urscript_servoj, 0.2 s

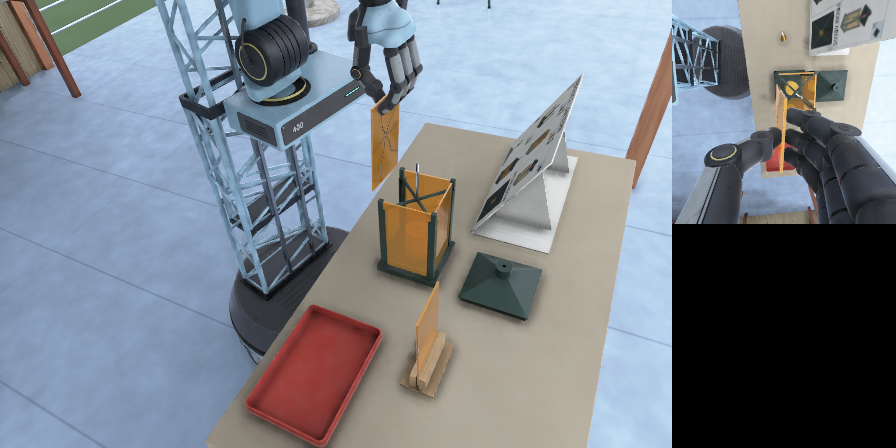R joints -3 -9 -12 130 -1 56 -16, 455 -59 453, 6 1 -100, 99 15 6, 0, tips 0 -13 175, 30 9 177, 0 8 177, -30 8 177. Torso joints 530. Camera 993 -726 927, -54 49 -68, 74 67 -10
servoj([-0.0598, -0.1567, -0.2027, 2.2658, -0.0114, 0.9696, -0.2856])
rq_move(255)
set_thumb([0.000, -0.013, 0.175])
set_index([0.030, 0.009, 0.177])
set_middle([0.000, 0.008, 0.177])
set_ring([-0.030, 0.008, 0.177])
set_torso([0.530])

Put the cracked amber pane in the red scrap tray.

servoj([-0.0068, -0.0920, -0.2455, 2.1913, -0.0204, 1.0388, -0.2292])
set_thumb([0.000, 0.004, 0.167])
set_index([0.030, 0.001, 0.174])
set_middle([0.000, -0.001, 0.174])
set_ring([-0.030, 0.000, 0.174])
